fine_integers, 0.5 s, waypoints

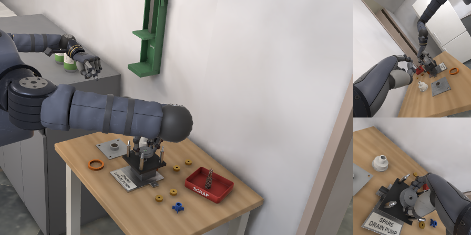R 497 -137 106, 0 -1 -100, 100 -4 0, 47, tips 15 15 125, 24 77 125, 7 77 125, -10 42 56, -22 42 51. L 501 222 201, 3 -64 -77, -3 77 -64, 0, tips 32 -78 95, 29 -109 121, 6 -40 64, -10 -38 59, -22 -37 55. Camera -302 -1082 958, 61 62 -50, 76 -64 12
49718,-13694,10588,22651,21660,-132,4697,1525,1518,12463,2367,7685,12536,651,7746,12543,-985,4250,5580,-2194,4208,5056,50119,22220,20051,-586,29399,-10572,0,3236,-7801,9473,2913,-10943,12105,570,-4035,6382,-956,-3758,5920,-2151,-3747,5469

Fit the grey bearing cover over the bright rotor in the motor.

49792,-13695,7994,22652,21656,-119,3244,1550,2962,12257,2347,6916,12451,625,6952,12390,-995,4268,5568,-2122,4129,5121,50164,22162,19972,-632,29370,-10720,0,3263,-7867,9404,2902,-10995,12190,563,-3947,6414,-960,-3765,5899,-2128,-3749,5468
